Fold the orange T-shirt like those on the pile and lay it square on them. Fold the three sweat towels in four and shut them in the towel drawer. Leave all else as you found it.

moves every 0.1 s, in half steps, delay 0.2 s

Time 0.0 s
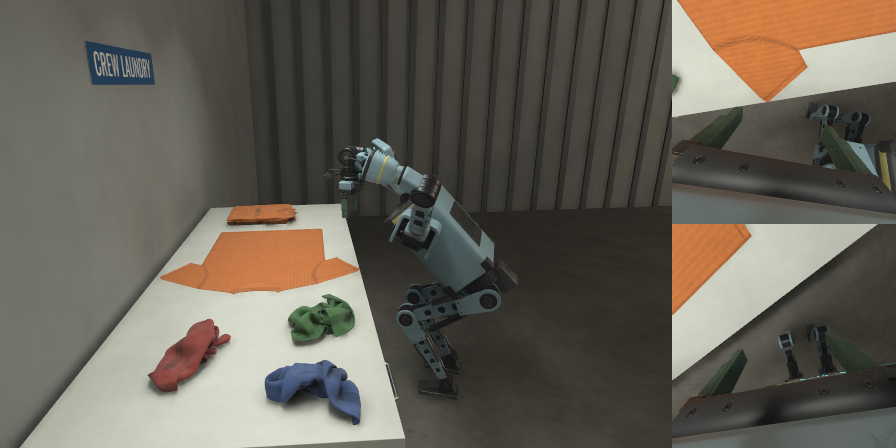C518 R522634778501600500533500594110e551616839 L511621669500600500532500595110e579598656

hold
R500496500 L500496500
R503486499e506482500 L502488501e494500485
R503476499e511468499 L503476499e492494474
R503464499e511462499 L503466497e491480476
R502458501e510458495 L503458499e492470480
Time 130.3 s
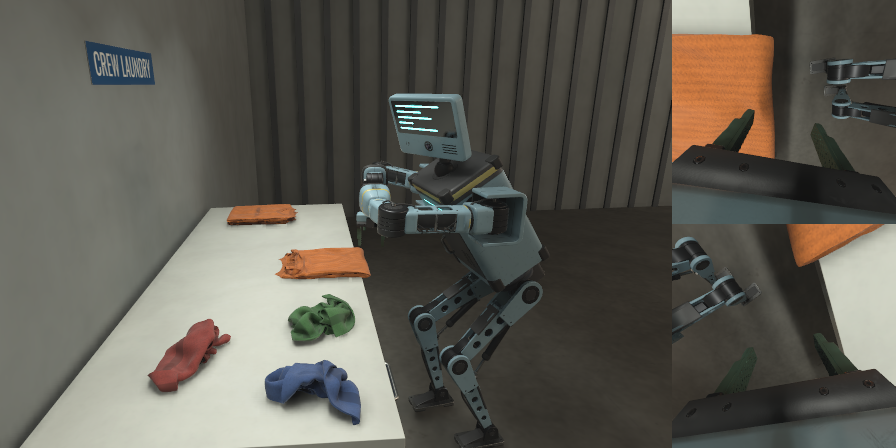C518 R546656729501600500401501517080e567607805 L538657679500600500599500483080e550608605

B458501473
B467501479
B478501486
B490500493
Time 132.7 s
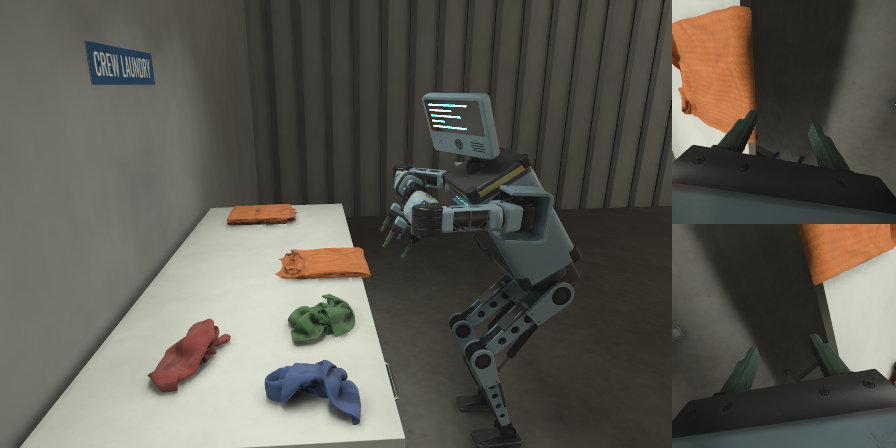C518 R551661715445584498417445508070e576611793 L550661663445583498583555492072e569606589

R469512468502494532500 L478512471502496532500
R470512469501496534500 L478510471502496532500
R472512471499498534497 L480512472502498532500
R472512471499498534500e480524459 L481514475501498534500
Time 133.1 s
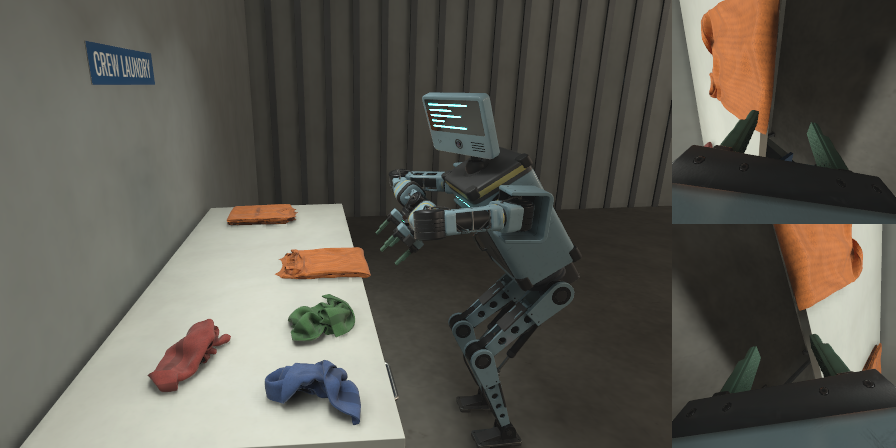C518 R544664708426568496432426503070e571617786 L545664656426567496568574497069e571609585

R474514472502498532500 L481516476501498534497
R475516475502498532500 L480518478502498532500e500520500
R476518477499498534500 L480518478502498532500
R480518478499498534500 L482516483499498534500
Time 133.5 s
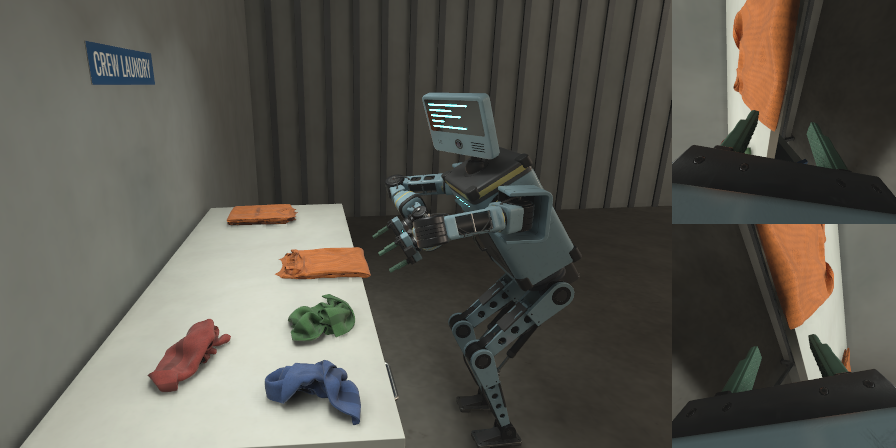C518 R538667702412547496453412501067e567623777 L541667650412547495547588499066e571614584

R482520479501498534497 L482520483499498534500
R483520482502500532500 L483520488502498532500e504546508
R487520483500498532500 L486520491502500532500e508554501
R492516487500498525500e505538480 L490516492502500526500e511548499
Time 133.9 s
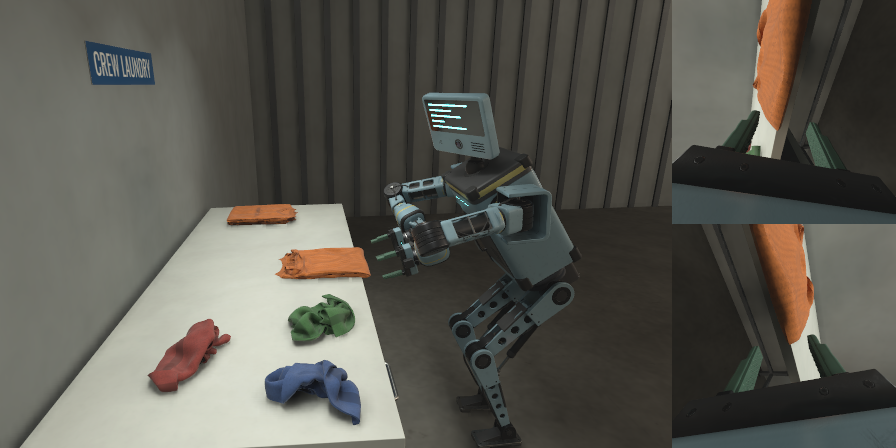C518 R533671698403523495477403500064e566631769 L537671647403523494523597500066e571622585

R494512492501500517500e509534492 L493512496501500517500e508534501
R497506497501500509500e505518498 L496506499499500508500e504518501
hold
hold
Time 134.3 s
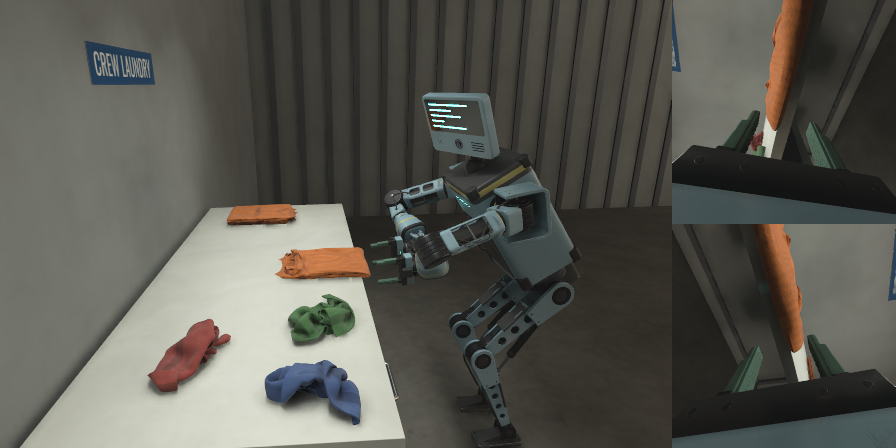C518 R532674696401509494491400499064e567638766 L535674646401509494509600500066e573630585

hold
R494500500500500500497 L494500500500500500495
R485500499e506506508 L485500499500500500490e508510490
R477500499 L477500499e513516481
R473500499 L473500497500500500495e515518482
